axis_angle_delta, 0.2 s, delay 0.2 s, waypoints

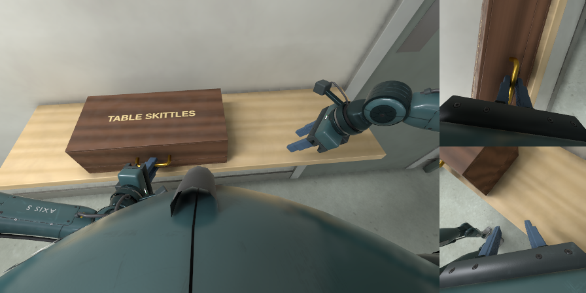R 402 -238 980, 31 39 -87, 77 -63 -1, 50. L 400 154 914, 89 -19 -42, -43 0 -90, 13. Base. Head -5 55. Camera 101 -6 1407, 57 -5 -82, -9 -100 0

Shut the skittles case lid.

right position: 0.0 0.1 0.0; rotation: 0.17 -0.11 -0.98 0.4
left position: -0.1 0.0 -0.3
base: 0.0 0.0 0.0
